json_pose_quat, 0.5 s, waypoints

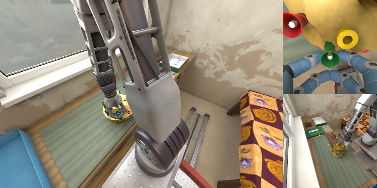R 555 -42 124, -20 7 -98, -34 -94 0, 18, tips 18 -16 145, 18 18 146, -18 4 141, -18 -5 141. Base. Head -53 45. Camera 252 125 623, 43 -56 -71, -80 -60 0
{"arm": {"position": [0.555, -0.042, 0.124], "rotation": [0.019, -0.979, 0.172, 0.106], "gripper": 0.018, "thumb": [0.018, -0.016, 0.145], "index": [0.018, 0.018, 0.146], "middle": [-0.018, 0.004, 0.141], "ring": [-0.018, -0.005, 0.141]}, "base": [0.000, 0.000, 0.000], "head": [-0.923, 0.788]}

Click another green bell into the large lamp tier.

{"arm": {"position": [0.555, -0.042, 0.108], "rotation": [0.019, -0.979, 0.172, 0.105], "gripper": 0.003, "thumb": [0.018, 0.021, 0.121], "index": [0.018, -0.035, 0.105], "middle": [-0.018, -0.034, 0.110], "ring": [-0.018, 0.033, 0.110]}, "base": [0.000, 0.001, 0.000]}
